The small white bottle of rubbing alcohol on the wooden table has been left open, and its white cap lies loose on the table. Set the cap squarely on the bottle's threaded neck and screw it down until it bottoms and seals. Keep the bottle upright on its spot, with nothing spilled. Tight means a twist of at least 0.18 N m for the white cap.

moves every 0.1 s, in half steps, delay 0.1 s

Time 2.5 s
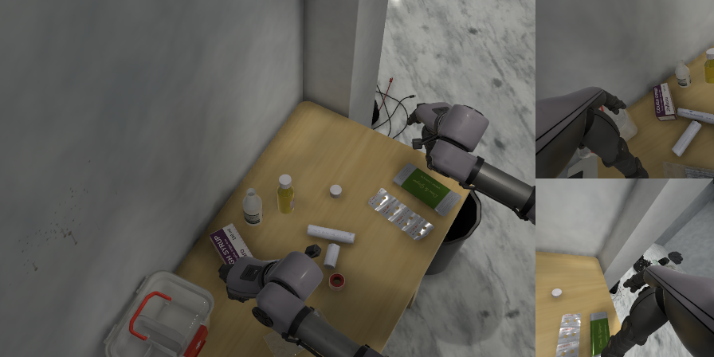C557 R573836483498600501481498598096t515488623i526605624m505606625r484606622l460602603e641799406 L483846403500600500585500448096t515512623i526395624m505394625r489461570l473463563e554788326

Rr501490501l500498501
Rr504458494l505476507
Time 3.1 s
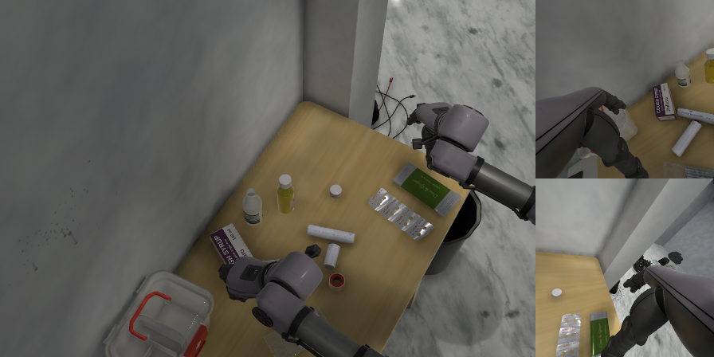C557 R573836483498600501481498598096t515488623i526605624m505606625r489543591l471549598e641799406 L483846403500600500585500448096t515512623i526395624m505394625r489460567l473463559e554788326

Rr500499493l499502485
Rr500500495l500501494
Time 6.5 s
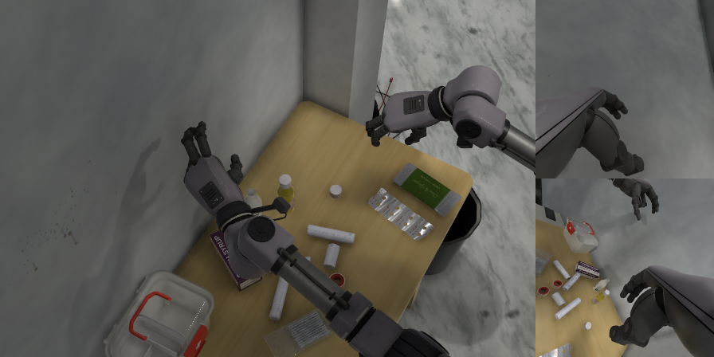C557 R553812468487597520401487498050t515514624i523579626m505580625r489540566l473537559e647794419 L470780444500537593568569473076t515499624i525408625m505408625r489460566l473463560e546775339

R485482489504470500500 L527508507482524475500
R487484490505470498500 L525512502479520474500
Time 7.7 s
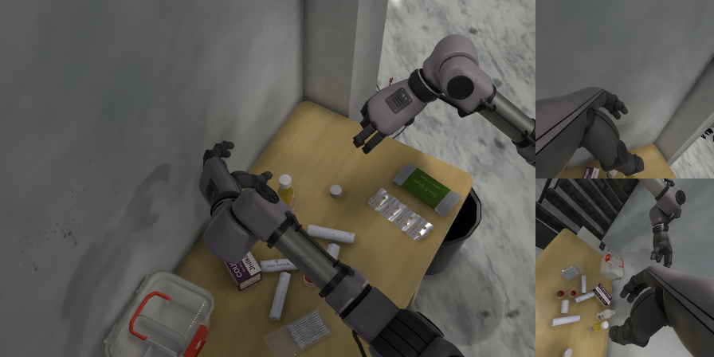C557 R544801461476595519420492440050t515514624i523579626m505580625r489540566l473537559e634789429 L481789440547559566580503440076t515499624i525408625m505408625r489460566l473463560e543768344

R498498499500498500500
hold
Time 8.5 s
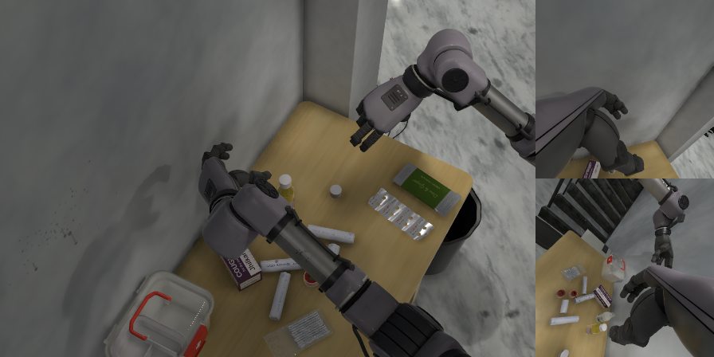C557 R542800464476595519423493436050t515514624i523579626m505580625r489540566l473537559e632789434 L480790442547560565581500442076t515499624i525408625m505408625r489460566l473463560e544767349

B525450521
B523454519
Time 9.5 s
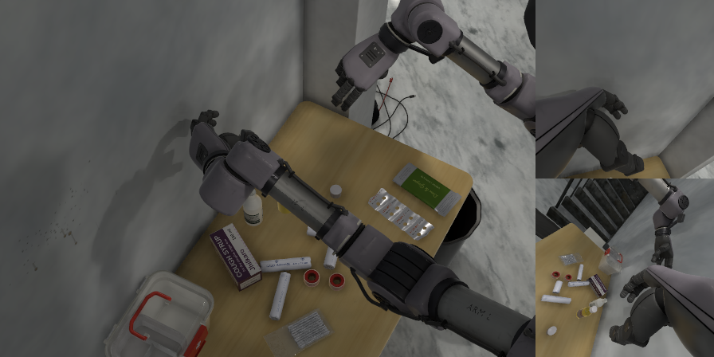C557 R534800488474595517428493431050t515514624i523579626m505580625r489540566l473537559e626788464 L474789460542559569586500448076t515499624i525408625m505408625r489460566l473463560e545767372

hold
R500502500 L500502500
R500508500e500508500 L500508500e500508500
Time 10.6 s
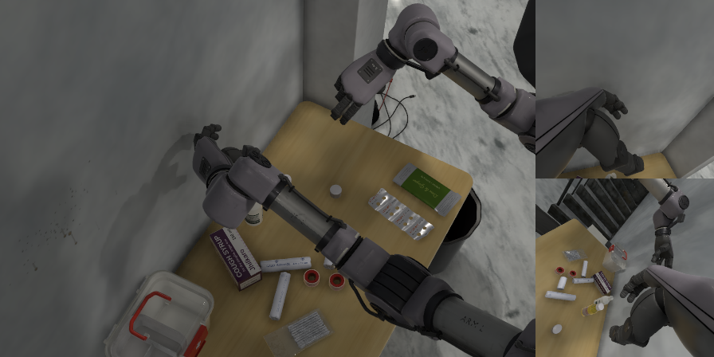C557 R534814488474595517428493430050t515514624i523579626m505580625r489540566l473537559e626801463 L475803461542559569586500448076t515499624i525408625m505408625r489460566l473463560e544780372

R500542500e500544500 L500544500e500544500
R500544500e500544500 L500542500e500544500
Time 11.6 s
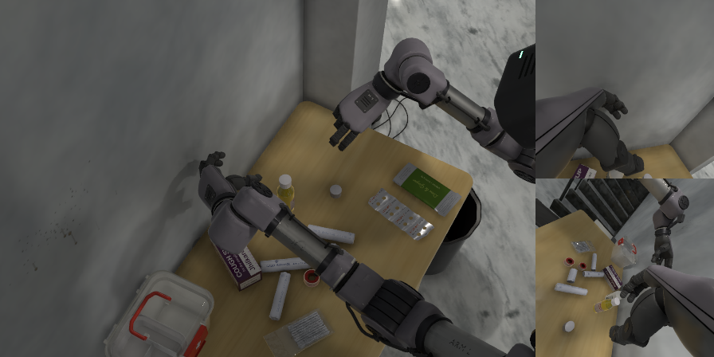C557 R534837488474595517428493431050t515514624i523579626m505580625r489540566l473537559e626824463 L475826460542559569586500448076t515499624i525408625m505408625r489460566l473463560e544802372

R500544500e500542500 L500544500e500542500
R500544500e500544500 L500544500e500544500
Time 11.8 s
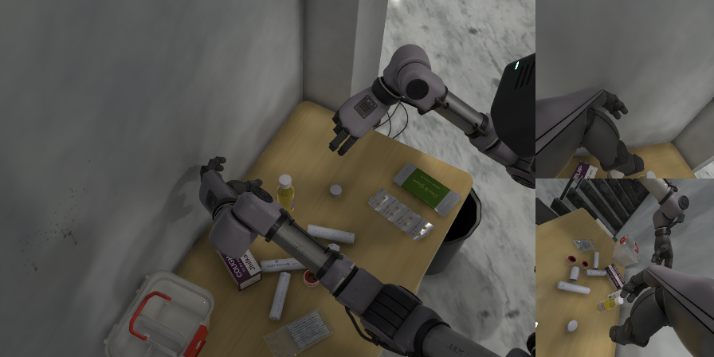C557 R534841488474595517428493431050t515514624i523579626m505580625r489540566l473537559e626828463 L475830460542559569586500448076t515499624i525408625m505408625r489460566l473463560e544807372

R500544500e500544500 L500544500e500544500
R500546500e500544500 L500544500e500546500
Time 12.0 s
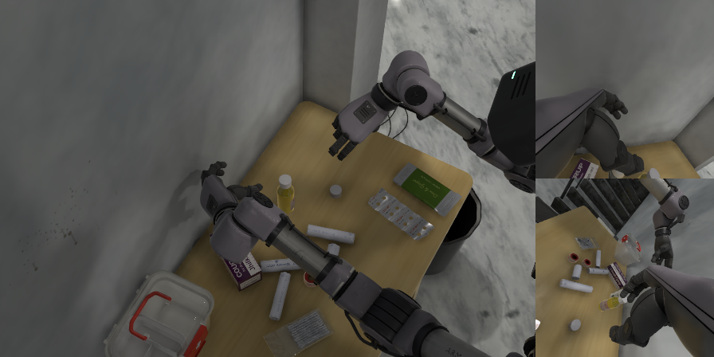C557 R534846488474595517428493431050t515514624i523579626m505580625r489540566l473537559e626833463 L474835460542559569586500448076t515499624i525408625m505408625r489460566l473463560e544811372

R500542500e499542502 L500540500e500544500
R500542500e500542500 L500542500e500544500
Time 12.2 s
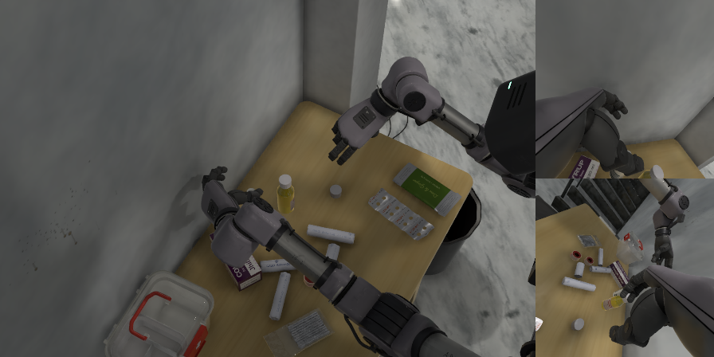C557 R534851488474595517428493431050t515514624i523579626m505580625r489540566l473537559e626838463 L474840460542559569586500448076t515499624i525408625m505408625r489460566l473463560e544816372

R500544500e500544500 L500546500e500544500
R500544500e500544500 L500544500e500544500
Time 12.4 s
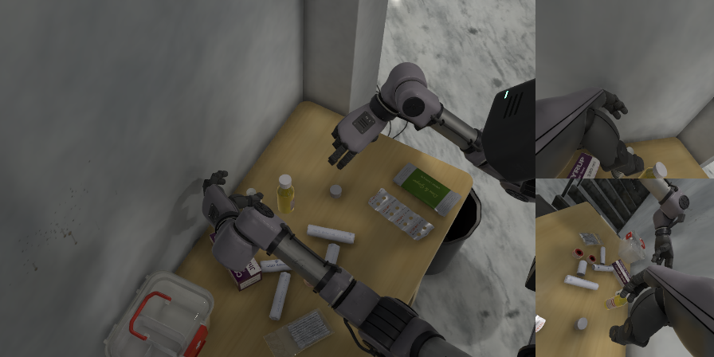C557 R534855488474595517428493431050t515514624i523579626m505580625r489540566l473537559e626842463 L474844460542559569586500448076t515499624i525408625m505408625r489460566l473463560e544821372

R500542500e500542500 L500542500e500544500
R500540500e500542500 L500540500e500542500
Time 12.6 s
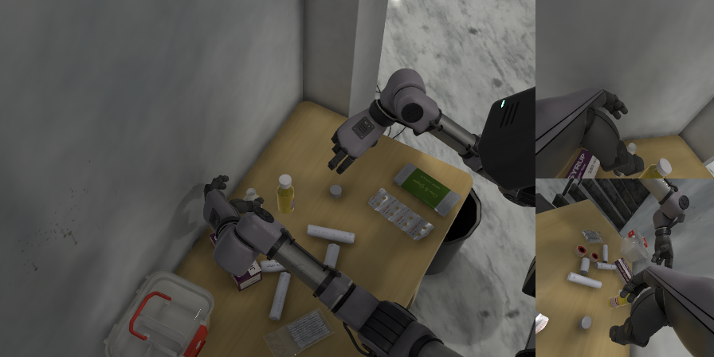C557 R534860488474595517428493431050t515514624i523579626m505580625r489540566l473537559e626847463 L475849460542559569586500448076t515499624i525408625m505408625r489460566l473463560e544825372

R500542500e500542500 L500544500e500544500
R500544500e500542500 L500544500e500542500
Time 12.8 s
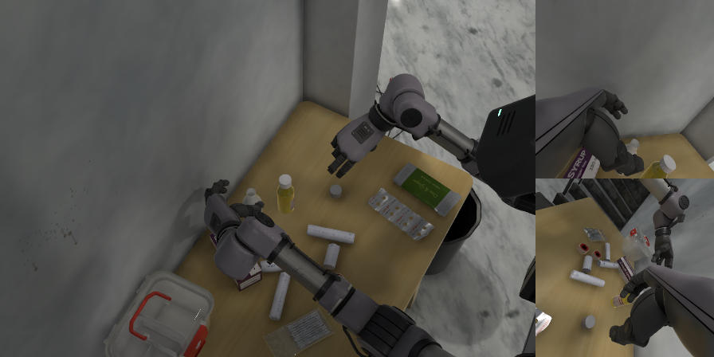C557 R534864488474595517428493431050t515514624i523579626m505580625r489540566l473537559e626851463 L474853460542559569586500448076t515499624i525408625m505408625r489460566l473463560e544830372

R500542500e500542500 L500542500e500542500
R500536500e499542502 L500536500e502542501
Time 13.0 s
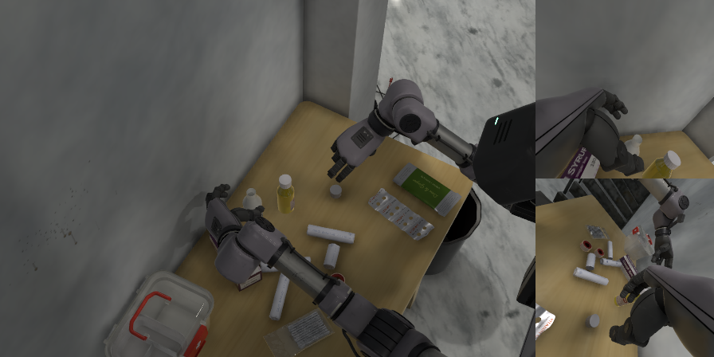C557 R534869488474595517428493431050t515514624i523579626m505580625r489540566l473537559e626856463 L475858460542559569586500448076t515499624i525408625m505408625r489460566l473463560e544834372

R500530500e498540506 L500530500e501542503
R500524500e498532504 L500524500e501534503
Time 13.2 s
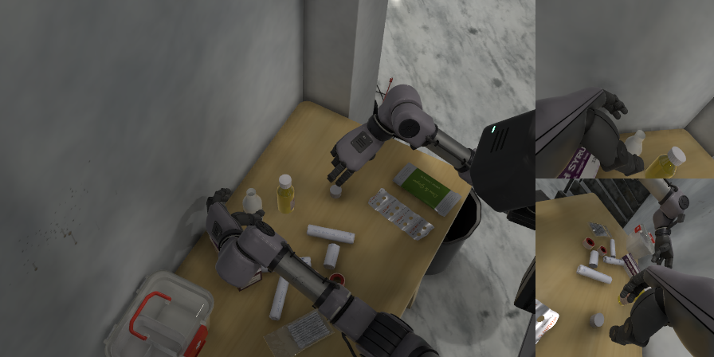C557 R534872488474595517428493431050t515514624i523579626m505580625r489540566l473537559e626860463 L474862460542559569586500448076t515499624i525408625m505408625r489460566l473463560e544839372

R500516500e499518502 L500514500e500520500
hold
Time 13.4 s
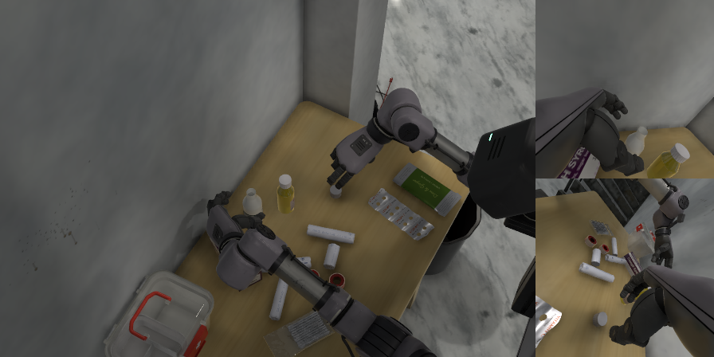C557 R534875488474595517428493431050t515514624i523579626m505580625r489540566l473537559e626864464 L475865460542559569586500448076t515499624i525408625m505408625r489460566l473463560e545843372

hold
hold
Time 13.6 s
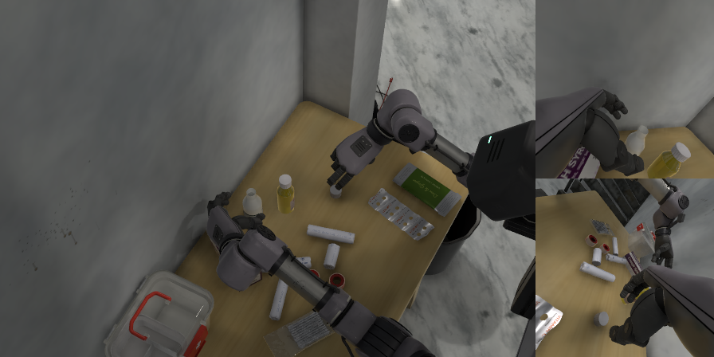C557 R534876488474595517428493431050t515514624i523579626m505580625r489540566l473537559e626864464 L475865460542559569586500448076t515499624i525408625m505408625r489460566l473463560e545843372

L500504500
hold
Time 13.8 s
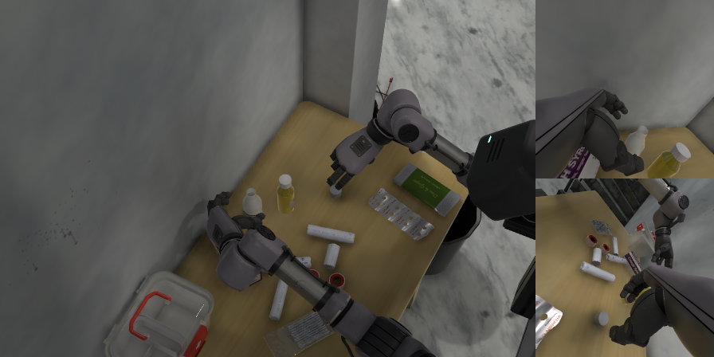C557 R534876488474595517428493431050t515514624i523579626m505580625r489540566l473537559e626864464 L475865460542559569586500448076t515499624i525408625m505408625r489460566l473463560e545843372

R500502500t500502500i500498500m500498500 L499502502t500497500i500503500m500502500
R495512502496500494500t500505500i500495500m500495500 L502512510t500494500i499507500m500505500
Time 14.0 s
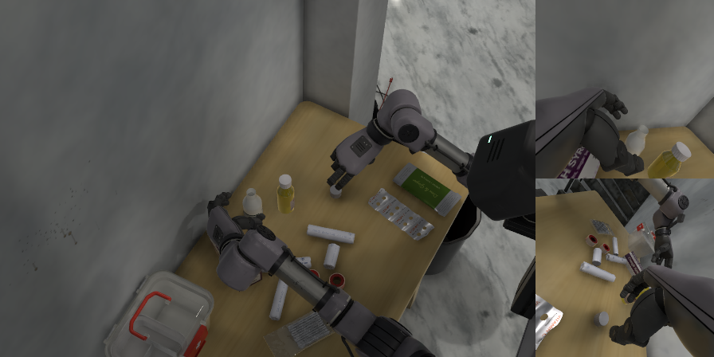C557 R534876488474595517428493431050t515514624i523579626m505580625r489540566l473537559e626864464 L475865460542559569586500448076t515499624i525408625m505408625r489460566l473463560e545843372

R489524506491500485500t500505500 L505524519503498499500t500494500
R482534507487500479500t500501500i500499500m500499500 L505536528503496499500t500494500i499505500m500505500
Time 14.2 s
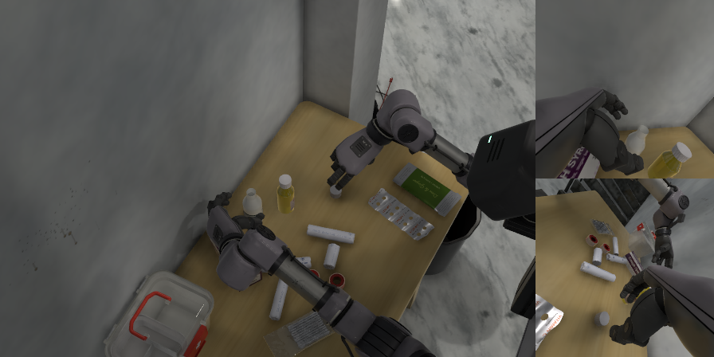C557 R534877488476596516428493431047t515516624i523577626m505578625r489540566l473537559e625864463 L475866461542559569586500448071t515496624i524411625m505410625r489460566l473463560e544843372

R479540508484500476500t500508499i500496499m500496499r500500499l500500499 L506542533503496499500t500498500i500502500m500501500
R479542508482500475500t500501500i500499500m500499500r500500501l500501500 L509544534503496499500t500491500i500505500m500504499r500500499l500500499
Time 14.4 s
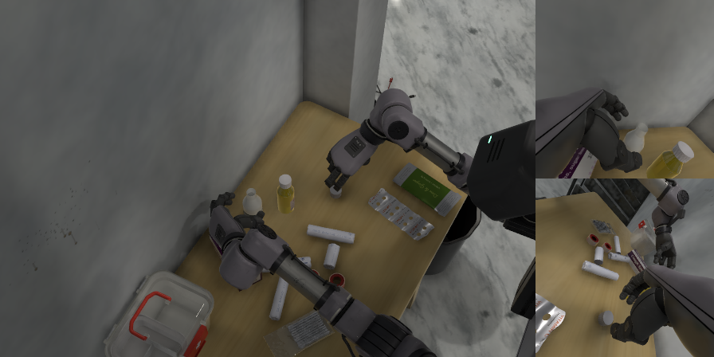C557 R532880488482598511428495431042t515518624i523575626m505575625r489540566l473537559e619864463 L475870464541558570586500449064t515492624i524415625m505413625r489460566l473463560e544842373

R482542507484500476500t500503500i500498500r500500501 L511542531t500499500i500501500m500501500r500500499l500500499
R488546503490500483500t501510498i500494499m500495499r500500498l500500499 L511538526m500502500r500499500l500499500
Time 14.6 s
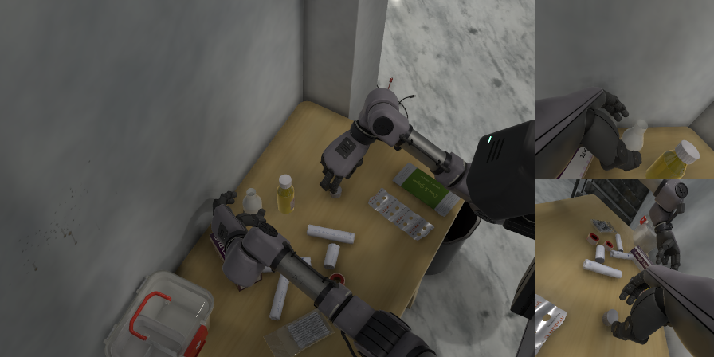C557 R531885489491600505428497431036t515522624i523573625m505573625r489540565l473537559e613862462 L476874468541558571587500450060t515490624i524416625m505414625r489460566l473463560e544840374

R495548502496500490500t500499500i500501500m500499500r500500499l500500501 L508532521r500500501l500500501
R498540499i500502500r500500501 L507520514
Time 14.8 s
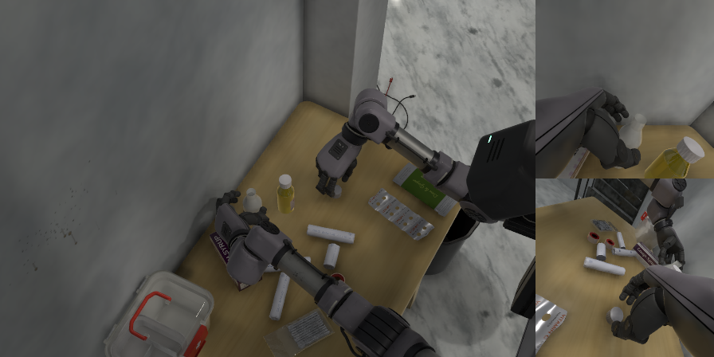C557 R529890490499600500428499431034t515523624i523572625m505573625r489540566l473538559e607860461 L477878471541557571587500451058t515489624i524417625m505415625r489460565l473462559e543838375

R500528500r500500501l500500501 L507514509
R502514501r500500501 L502506505
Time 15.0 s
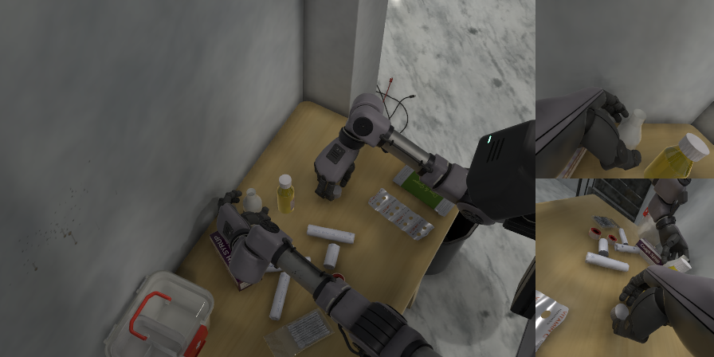C557 R529894489500600500428500431034t515523624i523572625m505572625r489540565l473538560e606860460 L478881472540557571587500451059t515490624i524417625m505416625r489460566l473462560e541835376

Rm500501500
hold
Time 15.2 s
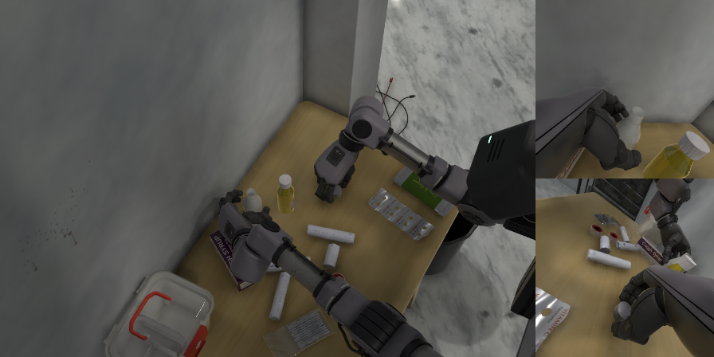C557 R529896489500600500428500431038t515520624i523574625m505573625r489540566l473538560e607861460 L478882473540557571587500451059t515490624i524417625m505416625r489460567l473462560e541834376

hold
Rt500503500i500497500m500497500 Lt500496500i500504500m500503500
Rt500507500i499494500m500493500 Lt500494500i499506500m500505500
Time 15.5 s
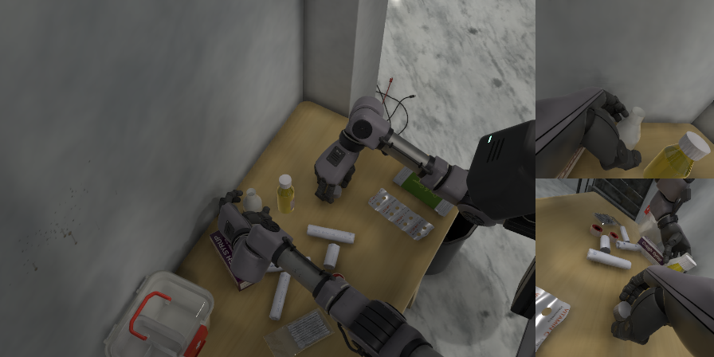C557 R529896490500600500428500431038t515520624i523574625m505573625r489540566l473538560e607861460 L478881473540557571587500451059t515490624i524417625m505416625r489460567l473462560e541834376

Rt500510500i499491500m500490500 Lm500505500
Ri499492500m500493500 Lt500495500i500505500m500505500
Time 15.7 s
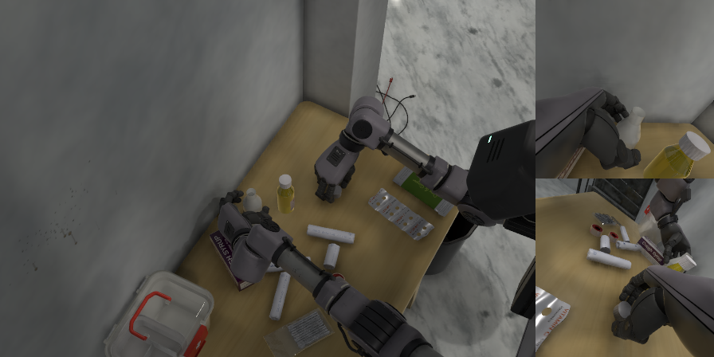C557 R529896490500600500428500431033t515523624i523571625m505570625r489540566l473538560e607861460 L478881473540557571587500451054t515487624i523420625m505418625r489460567l473462560e541834376

Rt501508498i500496499m500497499r500500499l500500499 Lt500496500i500505500m500505500
Rt502519493i499492497m500492496r500500497l500500497 Lt500496500m500505500
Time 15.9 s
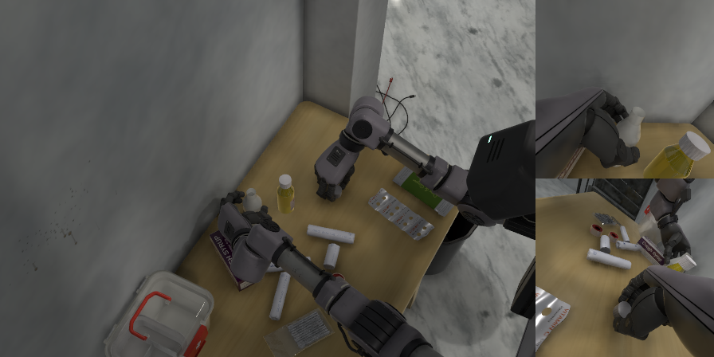C557 R529896490500600500428500431023t515528624i522566625m505565625r489540566l473538560e607861460 L478881473540557571587500451048t515484624i523423625m505421625r489460567l473462560e541834376

Rt503531487i499486495m500486493 Lt500496500i500504500m500505500
Rt503527489m500486494r500500497 Lt500501500i500499500m500505500
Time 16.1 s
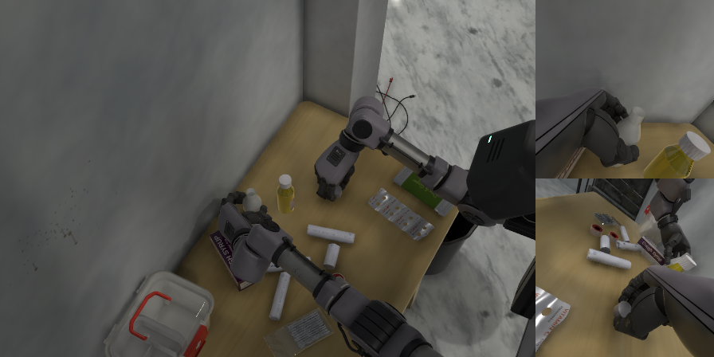C557 R529896490500600500428500431020t515530624i522565625m505565625r489540565l473538559e607861460 L478881473540557571587500451043t515483624i523426625m505424625r489460567l473462560e541834376

Rt501519494i499489497m500490496r500500497l500500498 Lt500494499i500502500m500503499r500500499l500500499
Rl500500498 Lt501480496i499509498m500508497r500500497l500500498
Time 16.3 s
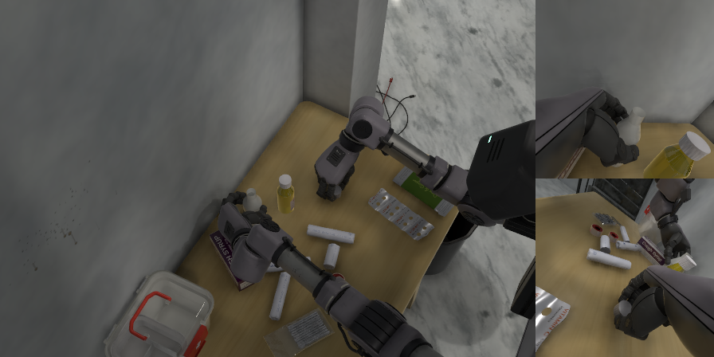C557 R529896490500600500428500431019t515531623i522565625m505565624r489540563l473538557e607861460 L478881473540557571587500451042t515483624i523426625m505426626r489460567l473462560e541834376

Rr500500497l500500498 Lt503467491i499515497m500513495l500500497
Rt502519493i499490497r500500497l500500498 Lt503465489i499516496m500516494r500500497
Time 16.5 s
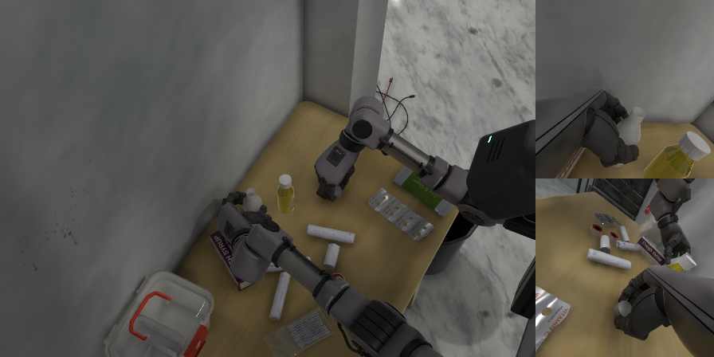C557 R529896490500600500428500431019t515531623i522565625m505565624r489540561l473538556e607861460 L478881473540557571587500451040t515481624i523427625m505426625r489460565l473462559e541834376

R496488498501500503500 Lt503465489i499518496m500518494r500500497l500500498
R493466497503500508500r500501498l500501498 Lr500500497l500500498
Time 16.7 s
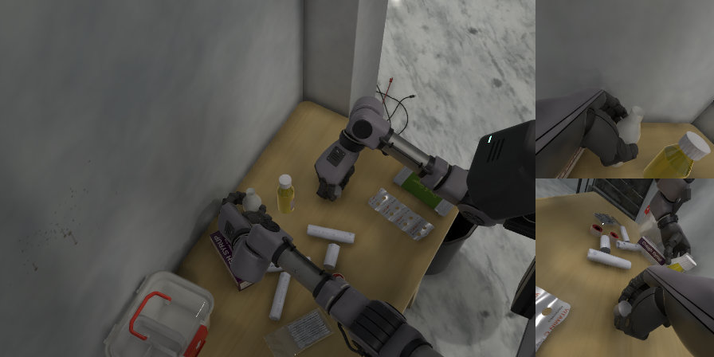C557 R529896490500600500428500431019t515531623i522565625m505565624r489540559l473538555e607861460 L478881473540557571587500451038t515480624i523427625m505426625r489460563l473462557e541834376

R489436495505500515500 Lr500500497l500500498
R487410495507500520500 Lt504465488r500500497l500500498
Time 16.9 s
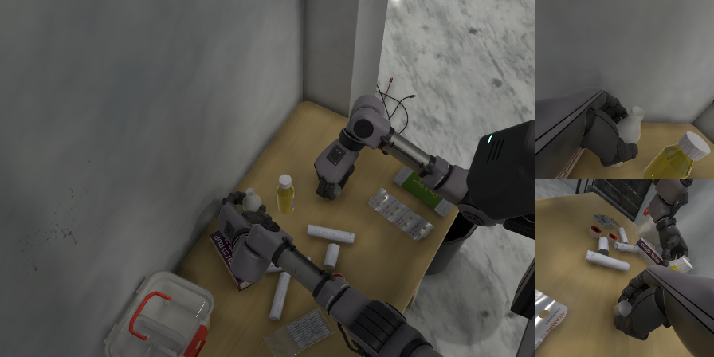C557 R528893489498600501428499431019t515531623i522565625m505565624r489540558l473538554e607861460 L478881473540557571587500451038t514480624i523428625m505427625r489460561l473462556e541834376

R481394494508500523500t503521493i499489497m500489496r500501499l500501498 L500502500
R475394492508500523500t503524491i499487496m500487495 Lr500499497l500499498
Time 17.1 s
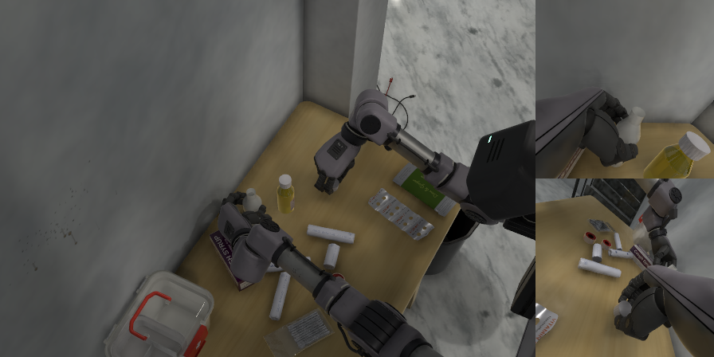C557 R527884489490599504428496431019t515531623i522565625m505565624r488541558l473539553e609861462 L478881473540557571587500451038t514480624i523428625m505427625r489460560l473462555e541834376

R461400485505500519500t504527489i499486495m500486494r500501499 L500504500
R441416480503500512500t504529488i499485495m500485494r500501499l500501499
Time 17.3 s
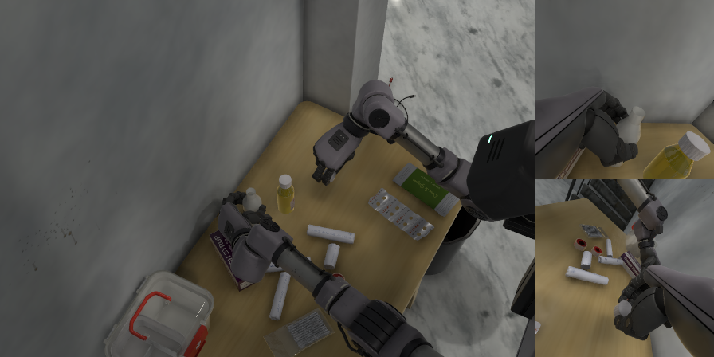C557 R524872488482598507428492431019t515531623i522565625m505565625r488542557l472539551e608860463 L478881473540557571587500451038t514480624i523428625m505427625r489460558l473462554e541834376

R415438475499500502500t503526490i499487495m500487494r500501499 Lr500499499l500499498
R398468470497500492500t502519494i499490497m500490496r500501499 L501506498
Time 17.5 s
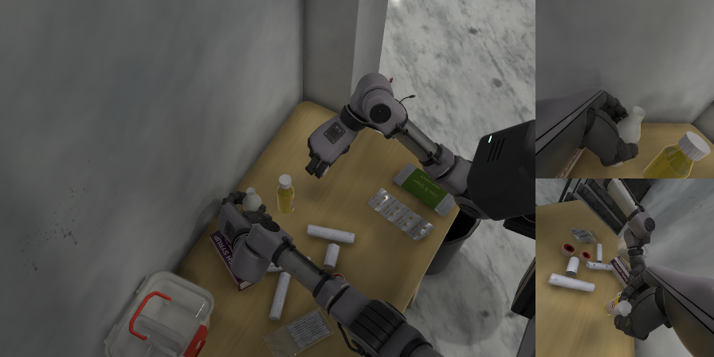C557 R518863486477597508429489431019t515531623i522565625m505565624r488542556l472540551e602857462 L478881473540557571587500451038t515480624i523428625m505427625r488459557l473462553e541834376

R390490467494498484500t502521493i499489497m500489496
R389502466493498480500t503525491i499488496m500488495 L503508499m500517494r500499499l500499499
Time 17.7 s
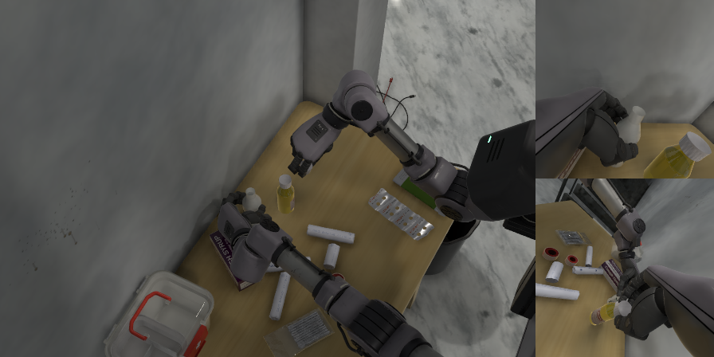C557 R508859483480598507428490431019t515530623i522565625m505565624r488543556l472540550e590852458 L478881473540557571587500451038t515480624i523428625m505427625r488458556l472461552e541834376

R396506469495500481500t503528488i499486495m500486494
R408508472496500483500t504529487i499485494m500485493
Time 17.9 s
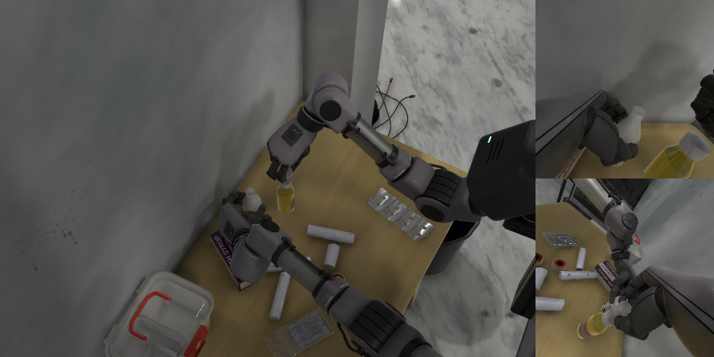C557 R497860480487599503429493430019t515531624i522565625m505565625r488543556l472540550e578843454 L478882473540557572587501451038t515480624i523428625m505427625r488458556l472461551e541834376

R430508477495500485500i499485495 L503508497
R451508483497500488500t504528488
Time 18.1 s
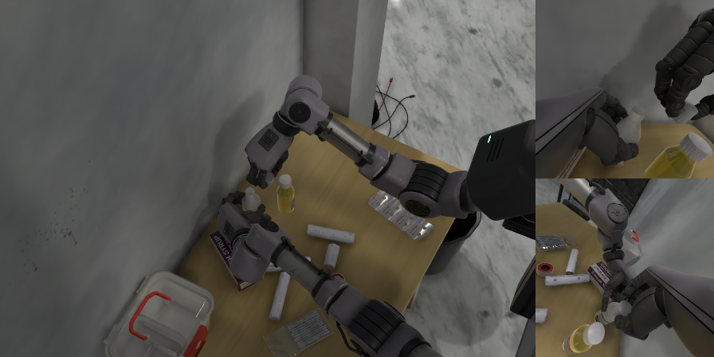C557 R487860477493600501428496430019t515531623i522565625m505565625r488543555l472540550e569833451 L478882473540557572587501451038t515480624i523428625m505427625r488457555l472460551e541834376

R471506492
R485504494501500498500
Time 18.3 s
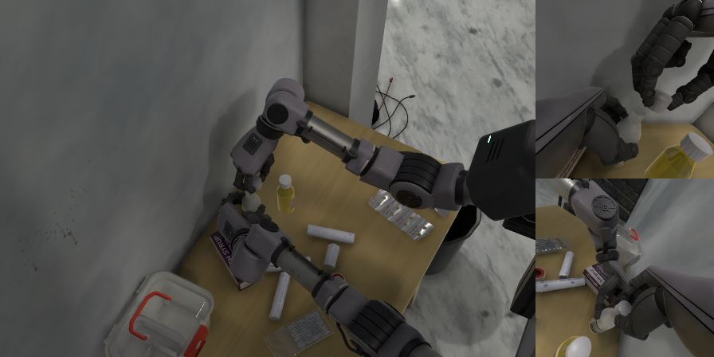C557 R481861475499600500428499430019t515531623i522565625m505565625r488543555l472540550e564822451 L478882473540557572587501451038t516480624i523427625m505427625r488457555l472460551e541834376

R494504498t503525490i499486495m500487494
Rt502518494i499490497m500490496
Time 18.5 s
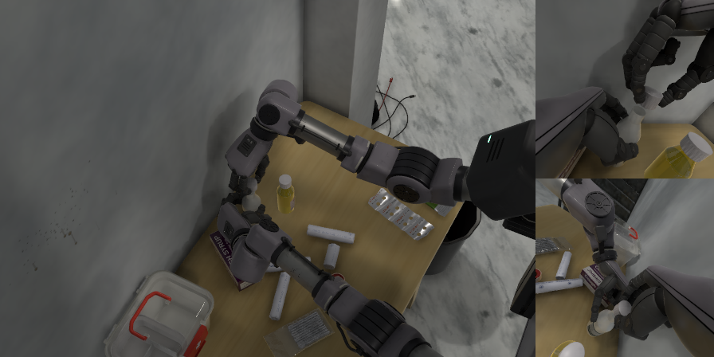C557 R480861474500600500428499430019t515531623i522565625m505565624r488543555l472540550e562818451 L478882473540557572587501451038t515480624i523428625m505427625r488457555l472460551e541834376

L503508499
hold
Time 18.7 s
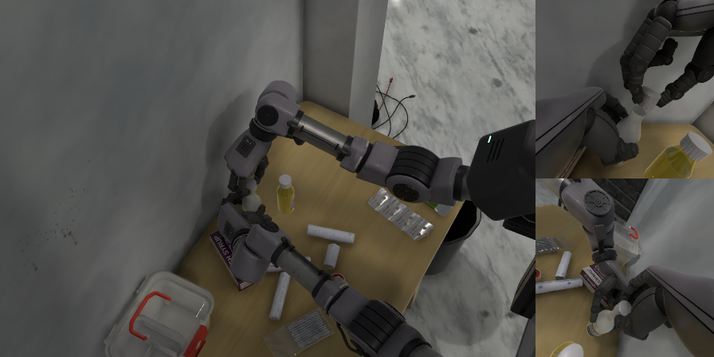C557 R479861474500600500428500430019t515531623i522565625m505565625r488543555l472540550e562818451 L478882473540557572587501451038t515480624i523427625m505427625r488457555l472460551e541834376

Rt502519493
hold
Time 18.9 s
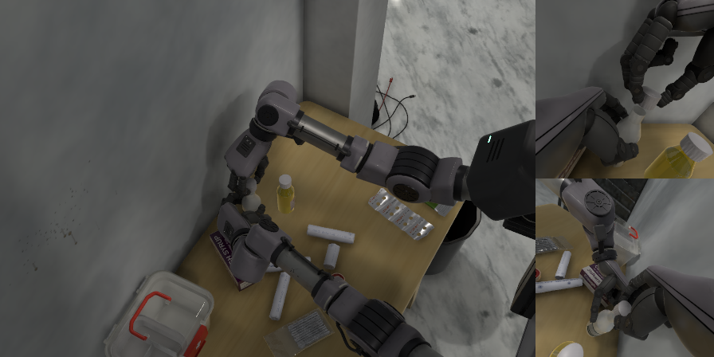C557 R479861474499600500428500430019t515530623i522565625m505565625r488543555l472540550e562818451 L478882473540557572587501451038t516480624i523428625m505427625r488457555l472460551e540833376

hold
hold
